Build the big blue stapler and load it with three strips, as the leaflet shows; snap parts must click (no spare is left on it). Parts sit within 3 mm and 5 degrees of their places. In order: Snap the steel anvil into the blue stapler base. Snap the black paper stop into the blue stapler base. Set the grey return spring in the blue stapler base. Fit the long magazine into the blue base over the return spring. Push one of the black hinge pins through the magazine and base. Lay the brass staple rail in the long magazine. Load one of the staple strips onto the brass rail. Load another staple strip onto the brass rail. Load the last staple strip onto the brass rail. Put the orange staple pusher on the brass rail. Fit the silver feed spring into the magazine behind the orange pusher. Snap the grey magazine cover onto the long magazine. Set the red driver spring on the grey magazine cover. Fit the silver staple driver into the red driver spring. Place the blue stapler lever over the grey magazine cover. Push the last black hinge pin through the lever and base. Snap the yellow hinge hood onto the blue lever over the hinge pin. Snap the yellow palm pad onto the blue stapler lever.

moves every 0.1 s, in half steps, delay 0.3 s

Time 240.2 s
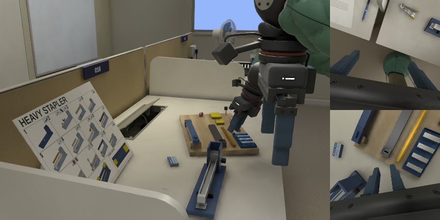C518 R561605517471594520576510564023e630544617 L546556367500600500514500599110e609544267

R507504601479546481500
R502512590482538485500
R497520577487530487500e538514513
R492524553491520492500e519510506
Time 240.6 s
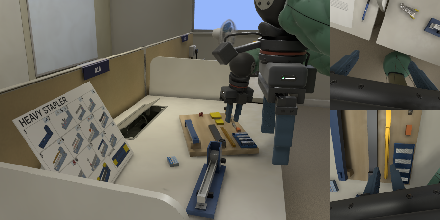C518 R563605539493599509596504528023e650550627 L546556367500600500514500599110e609544267

R489524531494512496500
R493514511497506497500
R499504503
R502498499
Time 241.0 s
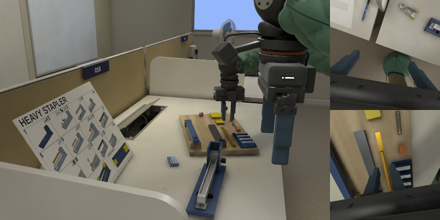C518 R562611554502600499600498508023e661554631 L546555367500600500514500599110e609544267

hold
hold
hold
R501496497
hold
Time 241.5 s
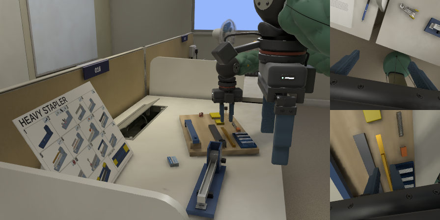C518 R562611555503600499600497507023e661555631 L546556367500600500514500599110e609544267

R501496497
hold
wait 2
R502516499
R503534501502500499500
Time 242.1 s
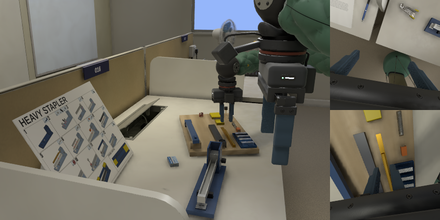C518 R561611554503600499600497507023e661554631 L546556367500600500514500599110e609544267

R503540501
R500534500
R502526499
R502518499
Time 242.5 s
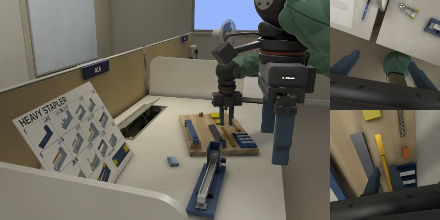C518 R561616554503600500600497507023e660556631 L546556367500600500514500599110e609544267

R502510499
R502506499
hold
hold
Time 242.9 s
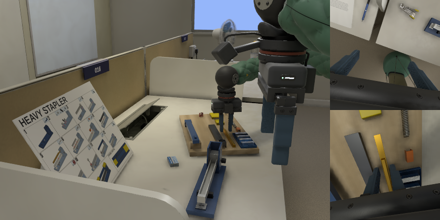C518 R561622554503600500600497507023e660558631 L546556367500600500514500599110e609544267

R502498499500500500477
hold
hold
hold
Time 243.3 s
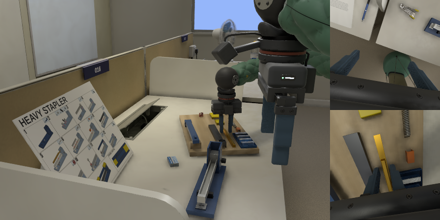C518 R561623554503600500600497507023e660558631 L546556367500600500514500599110e609544267

hold
hold
R501476496
R498452488501502502500e483482493
R491436467501504504500e469474489
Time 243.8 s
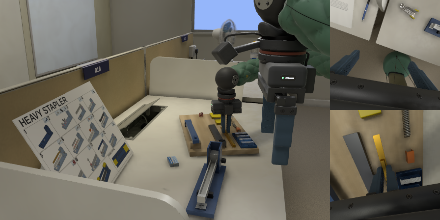C518 R561623554503600500600497507008e660558631 L546556367500600500514500599110e609544267

R486428444499506504500e450472481
R481432422499508504500e436470477
R477444411499508504500e422470468
R476452405500508506500e416470462
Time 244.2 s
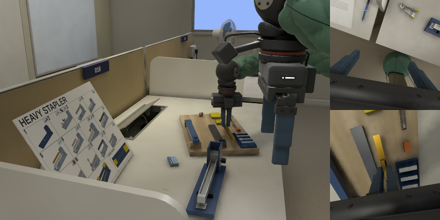C518 R560613549501600500600499505008e658555630 L546555367500600500514500599110e609544267

R474456401498510507500e415472458
R476462399498512507500e414474454
R476468399498512507500e414474450
R475472397499512509500e412474442
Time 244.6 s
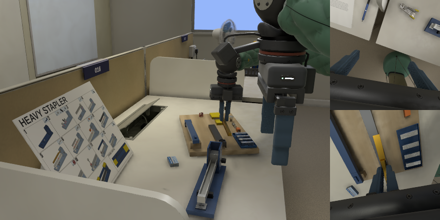C518 R554601528497600500600503498008e639546622 L546556367500600500514500599110e609544267

R473476397499512509500e413476438
R473482397498510507500e414480435
R475488397498510507500e414484429
R474494395499512509500e415486425
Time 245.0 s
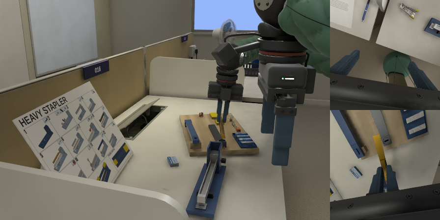C518 R548595505491600501599509488008e621540611 L546556367500600500514500599110e609544267

R474500399499510509500e421490425
R476512400498508507500e421498418
R477522402498508507500e425502419
R479538416497508505500
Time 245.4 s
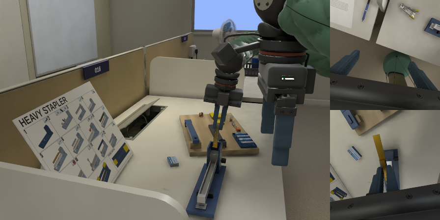C518 R542594486487599501597513481008e608536600 L546556367500600500514500599110e609544267

R485548435499506504500
R491548465499504504500
R498540486
R501526497498502501500
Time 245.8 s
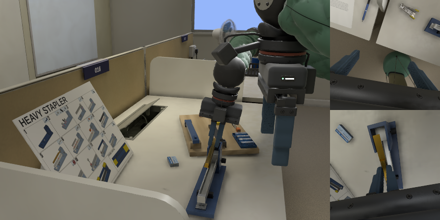C518 R537601466484599501596516475008e593536584 L546556367500600500514500599110e609544267

R502512499
R503502501
hold
hold
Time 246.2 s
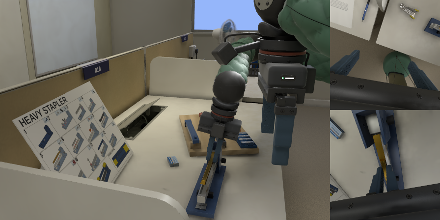C518 R536609462482598501595517473008e589540579 L546556367500600500514500599110e609544267

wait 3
R503498503
hold
hold
R501496504
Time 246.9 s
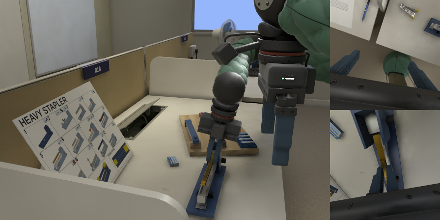C518 R536609462483598501595517473008e589541580 L546556367500600500514500599110e609544267

hold
R503496501
R502500499
R502504499501498502500
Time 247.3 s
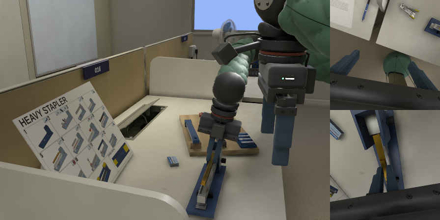C518 R536609463483598502595517473008e589541580 L546556367500600500514500599110e609544267

R501508502
R501508502498498501500
R501508504498498501500
R504508505
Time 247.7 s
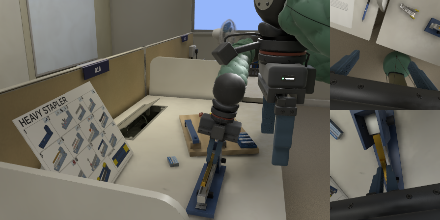C518 R536610463482598502595518474008e589541580 L546556367500600500514500599110e609544267

R504506505
R504506505
R505506503
R505506503
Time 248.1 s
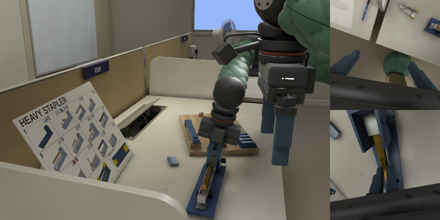C518 R536613463482598501595518475008e589543581 L546556367500600500514500599110e609544267

R505504503
R503504503500500494500
R503498501500500500500
R503498503
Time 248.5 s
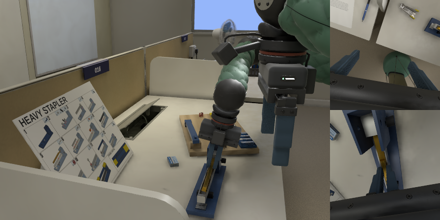C518 R536614463482598501595518475008e589544581 L546556367500600500514500599110e609544267

hold
hold
hold
hold
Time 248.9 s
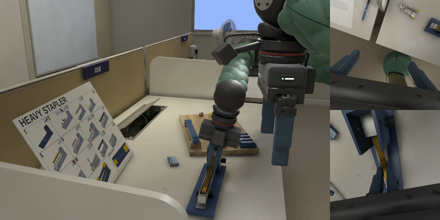C518 R536615463481598500595518475008e589544581 L546556367500600500514500599110e609544267

R503494503
R501488504501500497500
R501488504
hold
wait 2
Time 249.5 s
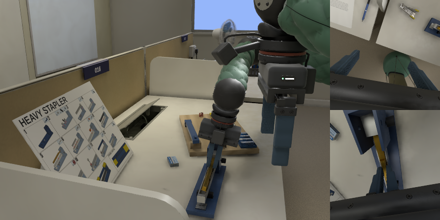C518 R536613463482598500595517475008e589543581 L546556367500600500514500599110e609544267

R503500503502502499500
R503504503502504499500
R505508503
R505506503
R503504503499500490500
R501504504496502482500
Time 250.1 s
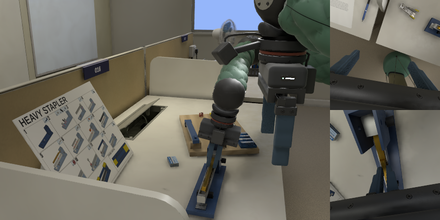C518 R536614463482598501595517474008e589544580 L546556367500600500514500599110e609544267

R499504504497502478500
R501504504497500478500
R501502504499500484500
R501502504
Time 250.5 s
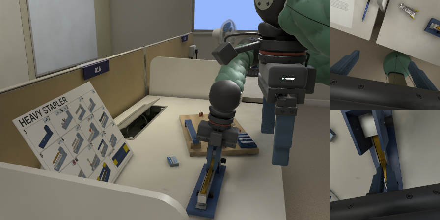C518 R536616463491600500596509473008e587546579 L546556367500600500514500599110e609544267

hold
R503496501500500500500
hold
hold
